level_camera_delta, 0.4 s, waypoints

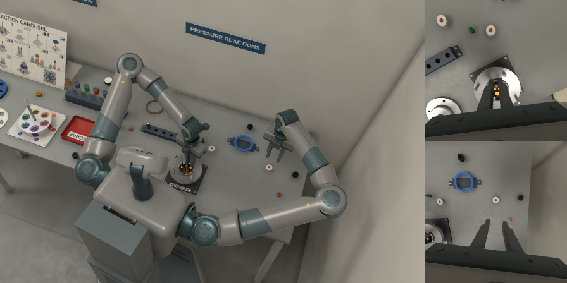R 349 1422 898, 0 100 0, 87 0 -49, 36. L -1 1540 931, 0 100 0, 79 0 -61, 14. Base. Camera 1623, 5 83 56, 100 -6 0

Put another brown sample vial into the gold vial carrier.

R500500500 L500493501500499500515 B500500500
